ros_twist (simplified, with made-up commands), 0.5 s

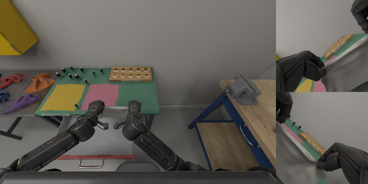R 429 32 963, 42 0 -91, 91 1 42, 0, tips 12 32 106, 16 44 106, 3 43 107, -11 39 102, -23 40 92. L 427 204 962, 43 0 -90, -90 -1 -43, 0, tips 13 -37 102, 17 -49 104, 3 -49 105, -11 -45 102, -23 -47 92. Base. Head 0 52. Camera 127 2 1496, 61 0 -79, 0 -100 0

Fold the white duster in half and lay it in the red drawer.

right_twist: {linear: {x: -0.011, y: 0.086, z: -0.034}, angular: {x: 0.01, y: 0.02, z: 0.00}}
right_gripper: {position: 0.000}
right_thumb: {thumb_x: 0.000, thumb_y: 0.000, thumb_z: 0.000}
right_index: {index_x: 0.000, index_y: 0.000, index_z: 0.000}
right_middle: {middle_x: 0.000, middle_y: 0.000, middle_z: 0.000}
right_ring: {ring_x: 0.000, ring_y: 0.000, ring_z: 0.000}
right_little: {little_x: 0.000, little_y: 0.000, little_z: 0.000}
left_twist: {linear: {x: -0.012, y: 0.087, z: -0.036}, angular: {x: 0.01, y: 0.03, z: 0.00}}
left_gripper: {position: 0.000}
left_thumb: {thumb_x: 0.000, thumb_y: 0.000, thumb_z: 0.000}
left_index: {index_x: 0.000, index_y: 0.000, index_z: 0.000}
left_middle: {middle_x: 0.000, middle_y: 0.000, middle_z: 0.000}
left_ring: {ring_x: 0.000, ring_y: 0.000, ring_z: 0.000}
left_little: {little_x: 0.000, little_y: 0.000, little_z: 0.000}
cmd_vel: {linear: {x: 0.000, y: 0.000}, angular: {z: 0.000}}
head: {pan: 0.00, tilt: 0.00}
